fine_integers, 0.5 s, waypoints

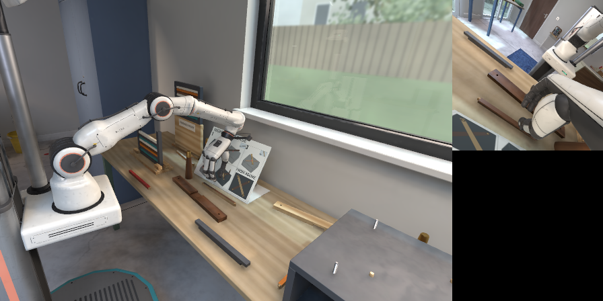R 656 -8 867, 0 0 -100, -98 -19 -1, 26, tips 21 43 176, 33 90 178, 9 90 178, -14 57 94, -30 55 84. Base. Camera 71 -948 1461, 52 77 -38, 84 -54 5
65641,-774,86670,-24177,19969,-20,2587,2107,4282,17619,3324,8959,17756,947,9040,17821,-1426,5726,9368,-3049,5532,8447,0,0,0

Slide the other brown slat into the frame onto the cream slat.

66472,-3427,84853,-24020,20385,94,2568,2087,4263,17620,3322,8964,17755,944,9034,17824,-1430,5725,9370,-3011,5535,8460,6,13,1
